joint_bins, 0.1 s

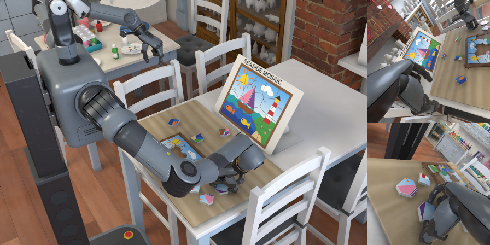R joints 26 54 -42 86 98 -81 -100, 454 -265 749, -2 2 -100, -49 87 3, 25, tips 17 17 108, 27 75 109, 6 44 75, -13 40 67. L joints 81 114 -91 125 119 -39 -30, 475 352 1018, 0 0 -100, -71 70 0, 30, tips 16 -15 124, 26 -78 125, 6 -44 75, -13 -40 66. Torso joints 680. Base. Camera -150 -1223 1903, 35 73 -59, 88 -47 -6

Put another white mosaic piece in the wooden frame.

128 128 128 128 128 128 128 27 128 129 127 128 128 128 128 128 127 128 128 126 128 128 128 128 128 128 128 79 128 128 128 128 128 128 128 128 128 128 128 128 128 128 128 128
